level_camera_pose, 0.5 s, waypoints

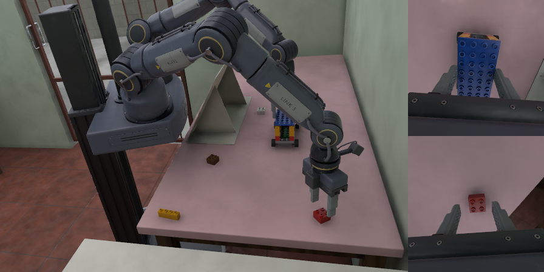R 223 631 667, 0 100 0, 38 0 -93, 53. L 209 570 1066, 0 100 0, -97 0 24, 63. Base. Camera 1417, -7 50 86, 99 14 0
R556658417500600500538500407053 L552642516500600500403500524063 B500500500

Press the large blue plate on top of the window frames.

L552642516500600500403500525078 B500500501
